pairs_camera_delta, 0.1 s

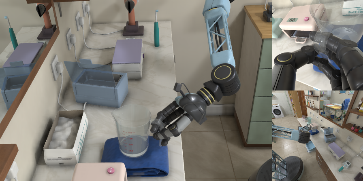R 77 141 1086, -77 64 -3, -22 -22 95, 0, tips 0 -4 172, 30 -8 173, 0 13 178, -30 -8 174. Camera 872, -6 -83 -56

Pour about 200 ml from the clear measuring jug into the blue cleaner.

position x=-5 y=-3 z=-1 rotation rx=-0.2 ry=+1.3 rz=-1.8 grip=+1 thumb thumb_x=+0 thumb_y=+15 thumb_z=-9 index index_x=+0 index_y=-1 index_z=-1 middle middle_x=+0 middle_y=-16 middle_z=-6 ring ring_x=+0 ring_y=+1 ring_z=+1
